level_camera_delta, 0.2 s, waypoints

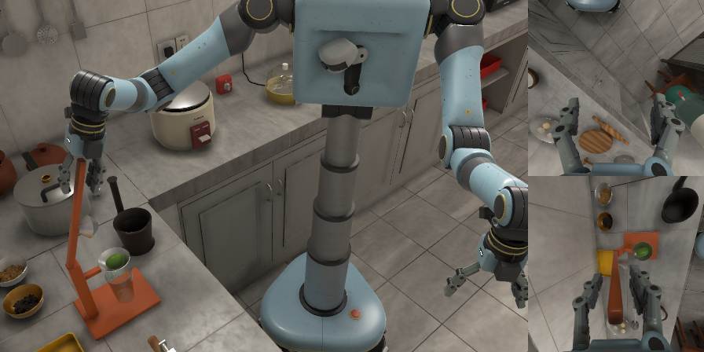R -404 667 770, -32 94 -14, 73 33 59, 45. L 409 751 544, 0 100 0, 99 0 -11, 104. Camera 1084, 0 64 77, 100 1 0

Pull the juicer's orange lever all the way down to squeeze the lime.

R501502497500500500498 L500500500
